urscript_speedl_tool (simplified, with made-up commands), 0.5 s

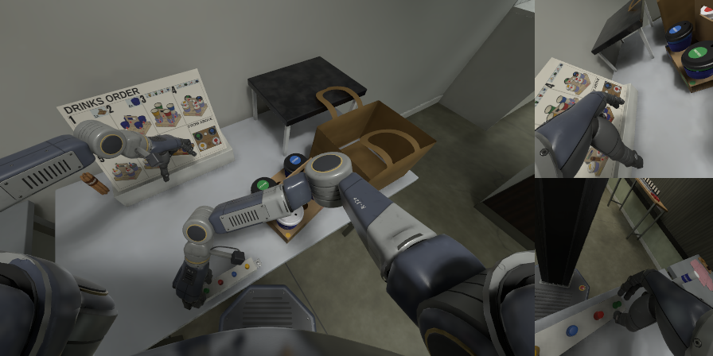R -176 653 62, 1 100 0, -38 0 -92, 28, tips 15 25 125, 24 68 125, 6 68 125, -10 40 66, -22 39 60. L -277 517 397, 0 100 0, -48 0 -88, 96, tips 15 12 123, 24 -106 124, 6 -106 125, -10 -40 66, -21 -39 60. Base. Head 0 56. Camera 721, 0 83 56, 100 0 0

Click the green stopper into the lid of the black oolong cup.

right: speedl(in_tool([0.000, 0.001, 0.019, 0.00, 0.00, 0.00]), a=5)
right: rq_move(187)
right: set_thumb([0.000, 0.006, 0.000])
right: set_index([0.000, -0.004, 0.000])
right: set_middle([0.000, -0.004, 0.000])
right: set_ring([0.000, 0.000, 0.000])
right: set_little([0.000, 0.000, 0.000])
left: speedl(in_tool([0.000, 0.000, 0.000, 0.00, 0.00, 0.00]), a=5)
left: rq_move(0)
left: set_thumb([0.000, 0.000, 0.000])
left: set_index([0.000, 0.000, 0.000])
left: set_middle([0.000, 0.000, 0.000])
left: set_ring([0.000, 0.000, 0.000])
left: set_little([0.000, 0.000, 0.000])
set_base([0.000, 0.000, 0.000])
set_head([0.00, 0.00])
